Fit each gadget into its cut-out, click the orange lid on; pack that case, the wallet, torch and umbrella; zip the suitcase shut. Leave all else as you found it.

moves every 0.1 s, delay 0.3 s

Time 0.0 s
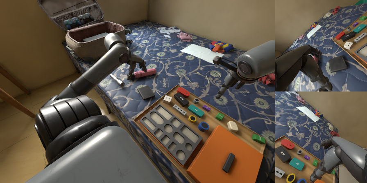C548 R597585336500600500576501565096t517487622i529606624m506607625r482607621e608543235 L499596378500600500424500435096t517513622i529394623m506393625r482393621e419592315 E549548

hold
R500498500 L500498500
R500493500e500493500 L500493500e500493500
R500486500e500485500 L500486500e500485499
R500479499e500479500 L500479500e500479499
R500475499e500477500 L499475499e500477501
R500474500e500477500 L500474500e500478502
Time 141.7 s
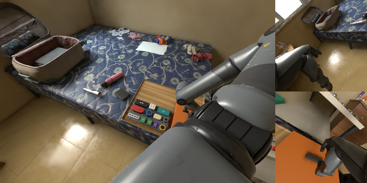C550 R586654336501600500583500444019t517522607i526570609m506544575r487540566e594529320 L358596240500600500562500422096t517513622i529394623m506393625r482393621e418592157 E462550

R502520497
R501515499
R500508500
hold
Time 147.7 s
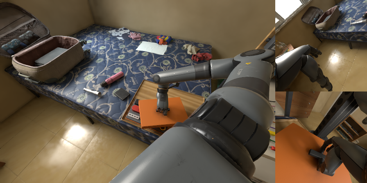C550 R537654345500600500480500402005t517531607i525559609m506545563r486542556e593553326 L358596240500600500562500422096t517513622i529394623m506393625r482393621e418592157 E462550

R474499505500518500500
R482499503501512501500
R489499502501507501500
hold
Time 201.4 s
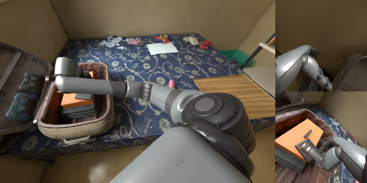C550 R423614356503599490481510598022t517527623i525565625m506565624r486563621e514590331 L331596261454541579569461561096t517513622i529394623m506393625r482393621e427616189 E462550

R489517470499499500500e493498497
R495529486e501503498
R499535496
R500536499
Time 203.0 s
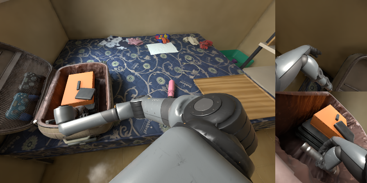C550 R411660331503599488480513597022t517527623i525565625m506565624r486563621e506600317 L331596261454541579569461561096t517513622i529394623m506393625r482393621e427616189 E462550

hold
R501500500500500500500
R501502500
R500504501
R500505501
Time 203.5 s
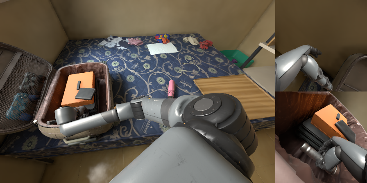C550 R411660331503599488479512597022t517526623i525565625m506565624r486563621e506600317 L331596261454541579569461561096t517513622i529394623m506393625r482393621e427616189 E462550

R500499500500500500500
R500497501
hold
hold
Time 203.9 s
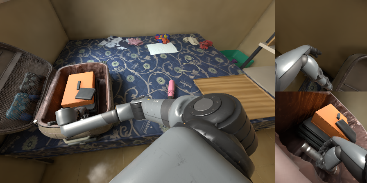C550 R412661331503599489480512597022t517526624i525564625m506564624r486563621e506600317 L331596262454541579569461561096t517513622i529394623m506393625r482393621e427616189 E462550

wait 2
R500500501t502521494i499487496m500496499r500498499
Rt501507499i500495499m500498500r500499500
Rt500499500i500501500m500501500r500501500
Rt500498500i500502500r500502500
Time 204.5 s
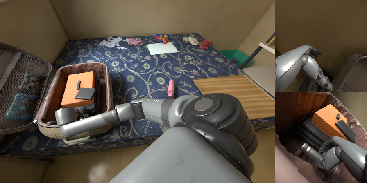C550 R411660331503599489479512597022t517526624i525564625m506564624r486563621e506600317 L331596261454541579569461561096t517513622i529394623m506393625r482393621e427616189 E462550

R501499501t500494500i500505500m500504500r500503500
R500498501t500495500i500504500m500505500r500503500
R500498501t500494500i501507500m500509500r499507500
R500495501t500492500i501510500m500515500r499510500
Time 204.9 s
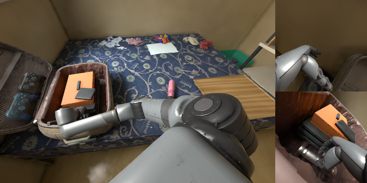C550 R411660331503599489479512597022t517526623i525565625m506563624r486564620e506600317 L331596261454541579569461561096t517513622i529394623m506393625r482393621e427616189 E462550

R501485501t500494500i501508500m500514500r499509500
R500472501t500497500m500513501
R500461500i500501500
R500454499499500499500m500498501
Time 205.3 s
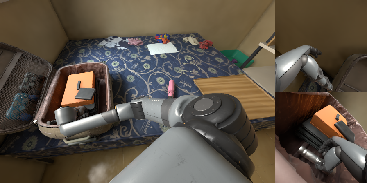C550 R411659331503599489479511597034t517520623i526572625m506570624r485571620e506600317 L331596262454541579569461561096t517513622i529394623m506393625r482393621e427616189 E462550

R499452500m500495500e495487510
R501452501e495486511
R508454504500499500500m500497500e502489512
R518461509500496500500
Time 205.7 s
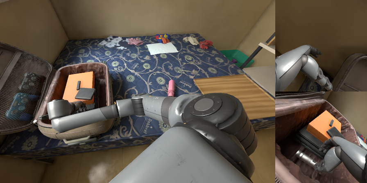C550 R411641331503599488480512597045t517517623i526576625m506580625r485576621e506596321 L331596261454541579569461561096t517513622i529394623m506393625r482393621e427616189 E462550

R535476518501493499500
R550491525501490498500
R557498528501488498500e560503519
R558500528501488498500e564498516
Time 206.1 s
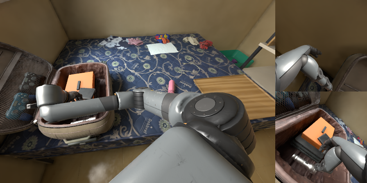C550 R417622334503599489476512596043t517517623i526576625m506576625r485576621e513593328 L331596262454541579569461561096t517513622i529394623m506393625r482393621e427616189 E462550

R557501528502489498500e565495510
R557501528502489498500e565491505
R557501528501489498500
R557500528501489499500
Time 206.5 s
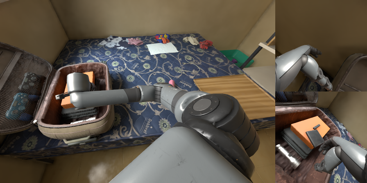C550 R442621346507599492460510591042t517517623i526576625m506576625r485576621e540593334 L331596261454541579569461561096t517513622i529394623m506393625r482393621e427616189 E462550

R557501527501489499500
R557502527502489499500
R557503528502489499500
R557504528502489499500e552458480
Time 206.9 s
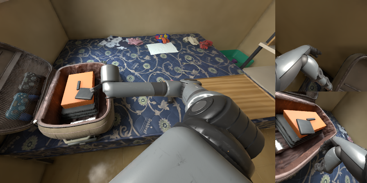C550 R464621357509599496447508584042t517517623i526576625m506576625r485576621e562588334 L331596261454541579569461561096t517513622i529394623m506393625r482393621e427616189 E462550

R557506528502489499500
R556508528502489499500
R556510527502489500500
R557512527501489500500
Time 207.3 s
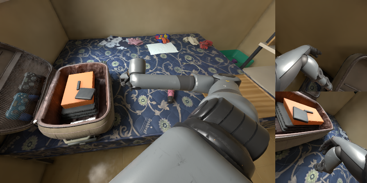C550 R492623371511599501431506572042t517517623i526576625m506576625r485576621e592569323 L331596261454541579569461561096t517513622i529394623m506393625r482393621e427616189 E462550

R556514527501489499500e513473486
R556515528502489500500e509483489
R556517527502489500500e505489492 Le501498500
R556518527502489499500e503501496
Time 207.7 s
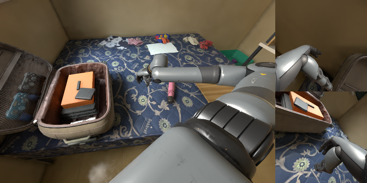C550 R517628384510599506420505560042t517517623i526576625m506576625r485576621e602553315 L331596261454541579569461561096t517513622i529394623m506393625r482393621e427616189 E462550

R555519527502489499500
R555520526502489500500
R555520526502489500500
R553521525502489500500
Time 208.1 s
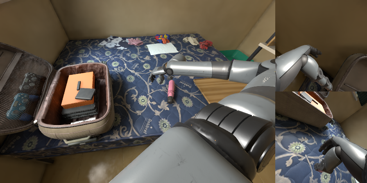C550 R541635396509599510411503546042t517517623i526576625m506576625r485576621e604554313 L331596261454541579569461561096t517513622i529394623m506393625r482393621e427616189 E462550

R548523523502490500500
R540524519501491500500
R525524511501494499500
R511521505
